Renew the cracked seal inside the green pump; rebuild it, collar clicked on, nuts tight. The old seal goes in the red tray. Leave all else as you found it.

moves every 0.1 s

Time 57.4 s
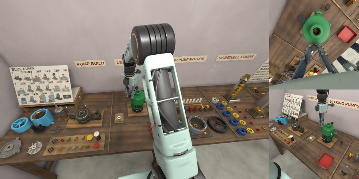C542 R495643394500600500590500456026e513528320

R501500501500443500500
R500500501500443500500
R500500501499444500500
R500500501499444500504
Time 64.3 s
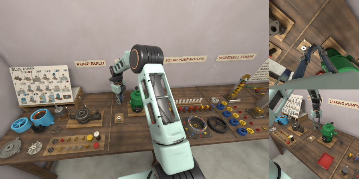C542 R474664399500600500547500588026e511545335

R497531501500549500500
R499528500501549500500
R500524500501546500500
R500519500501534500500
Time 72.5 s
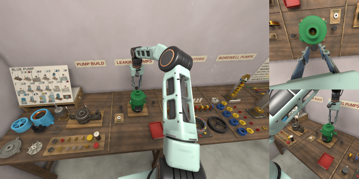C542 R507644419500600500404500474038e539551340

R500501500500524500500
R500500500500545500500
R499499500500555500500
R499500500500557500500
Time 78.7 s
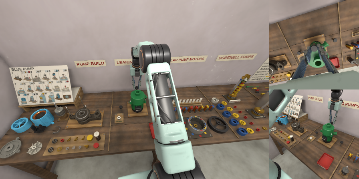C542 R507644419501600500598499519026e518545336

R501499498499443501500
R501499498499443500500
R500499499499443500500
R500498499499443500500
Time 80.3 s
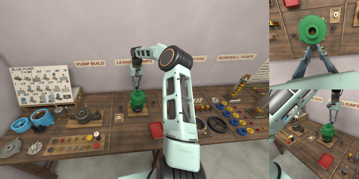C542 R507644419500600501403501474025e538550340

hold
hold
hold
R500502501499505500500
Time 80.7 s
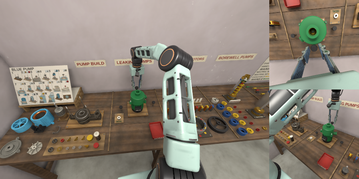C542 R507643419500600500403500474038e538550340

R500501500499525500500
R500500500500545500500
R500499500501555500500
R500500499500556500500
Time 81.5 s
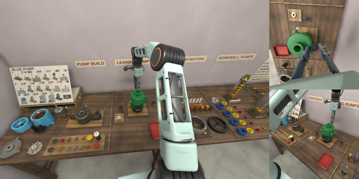C542 R507643419500600499461500592038e530547339

R501500500501557499500
R500500500501556499500
R500499500500557500500
R500500500500557500500
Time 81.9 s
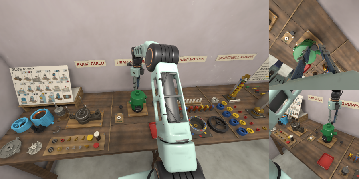C542 R507643419500600500554500584038e524545337

R500500500500557499500
R499500500500558499500
R500500500500557500500
R501500500500556500500
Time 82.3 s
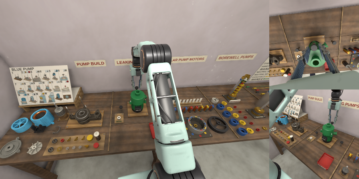C542 R507643419500600500599500513038e519545337

R501500500500557500500
R499500499501557499500
R500500499500556499500
R500499500500557500500
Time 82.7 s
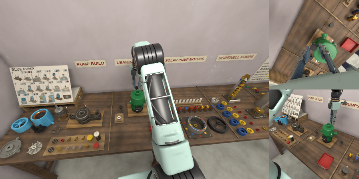C542 R507643419500600500581500442038e513545336

R501500501501557500500
R500500500501558499500
R499500500500557499500
R500500500500557500500
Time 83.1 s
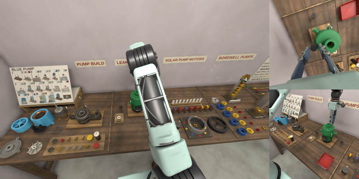C542 R507643419500600500497500400038e508546335

R500500500501557500500
R500500500500557500500
R500500500500556500500
R500500500500557499500
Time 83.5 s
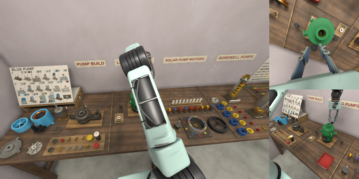C542 R507643419500600500422500438038e503548335

R500499500500557499500
R500500500501552500483
R500501500500533500500
hold
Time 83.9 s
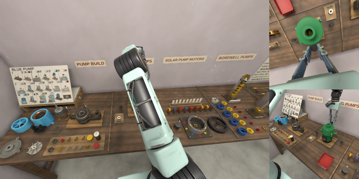C542 R507643419500600499400500494027e499550334

hold
hold
R501499501501500500492
hold
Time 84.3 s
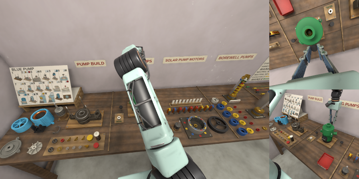C542 R507643419500600500400500494026e499550334

hold
R501499501500476500500
R501499501500452500500
R500499500500443500500
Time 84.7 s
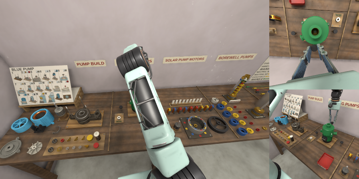C542 R507643419500600500413500450026e501549335

R500499500500442500500
R500499500500444501500
R500499500500444501500
R499500500499443501500
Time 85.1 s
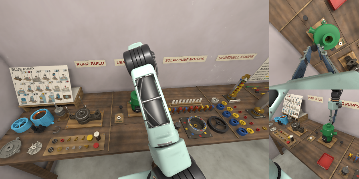C542 R507643419500600500471500404026e506547335

R499500499499443500500
R499500499499444501500
R499500498499443501500
R499500498499442501500
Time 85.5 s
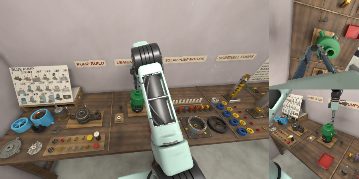C542 R507643419501600501563500423026e511545335

R499500498498444500500
R500500497498444500500
R500500497498442500500
R500499498499442501504
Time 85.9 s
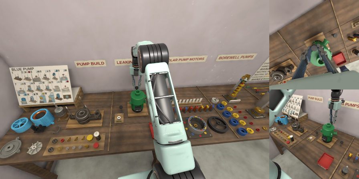C542 R507643419501600500600499498025e517545336

R501499498499443501500
R501499498499443500500
R501499499499443500500
R501499499499442500500
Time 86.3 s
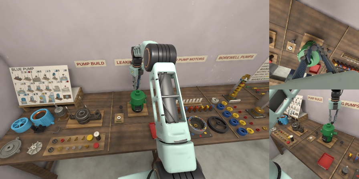C542 R507643419500600500574499567025e522545337

R500499499499443500500
R500499499499444500500
R501499499499444501500
R501499498499443501500
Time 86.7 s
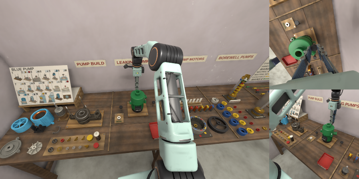C542 R507643419500600500486500599025e528546338

R500499499499443500500
R500499499499444500500
R500499499499443500500
R500499499499444500500
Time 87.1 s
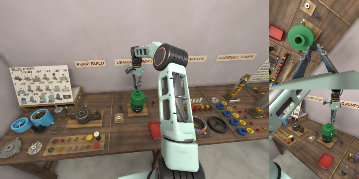C542 R507643419501600500422500562025e533547339

R500499499499444501500
R500499499499444501500
R500499499499447500500
R500498499499467500500
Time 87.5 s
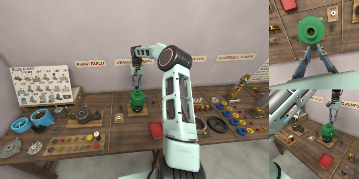C542 R507642419500600500401500484025e537550340

R500496499499488500500
R500496499500498500500
hold
R500500500
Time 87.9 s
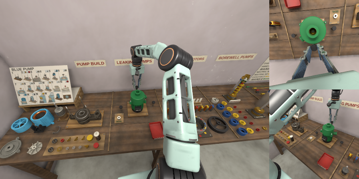C542 R507641419500600500404501473025e538549340

hold
R500499500500503500500
R500491500500517500500
R499483500500533500500
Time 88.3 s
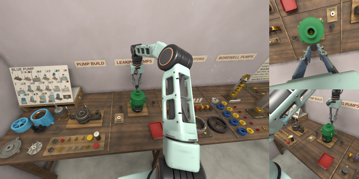C542 R507639419500600500400500491025e537549339

R495484500500544500500
R490490500500550499500
R480498501500552499500
R471505502501552499500
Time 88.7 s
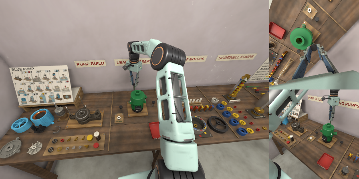C542 R500636419500600500422501562025e530547338

R466514502501552499500
R466522501501553500500
R469529501501554500500
R475533501501552500500
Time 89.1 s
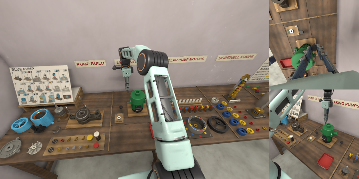C542 R486646420501600500490500600025e518552341

R480537501501552500500
R485539501501552500500
R490541501501553500500
R494542500501553500500
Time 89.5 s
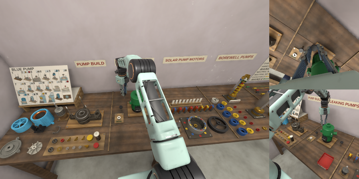C542 R480664420501600500565500576025e509561343

R497539500501552500500
R499534500501550500500
R500527500501538500500
R500519500500523500500
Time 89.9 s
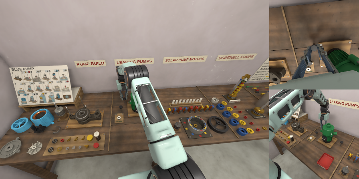C542 R480678420501600500598499522025e504569345

R500509500500512500500
hold
R500500499
hold
